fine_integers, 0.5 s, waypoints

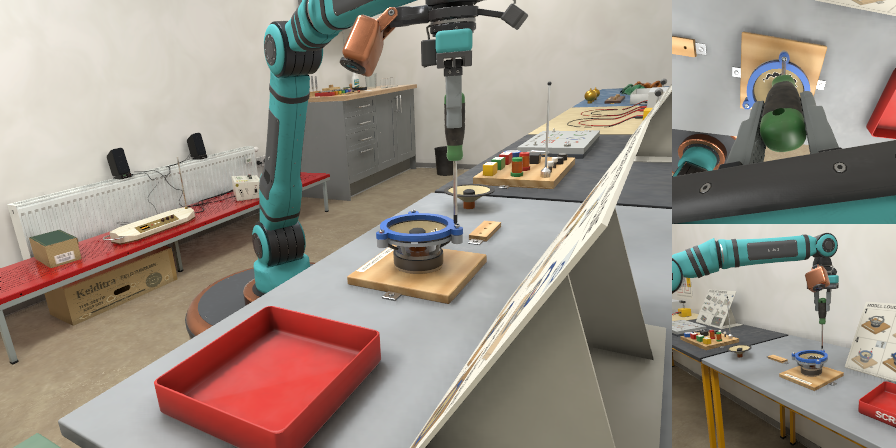R 847 -76 263, 0 0 -100, 69 -72 0, 31. Camera 1368 -647 346, -80 53 -30, 57 82 -8
84689,-7627,26262,29101,11721,-13,3135

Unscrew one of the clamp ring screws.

84964,-7700,25635,17506,26107,32,2164
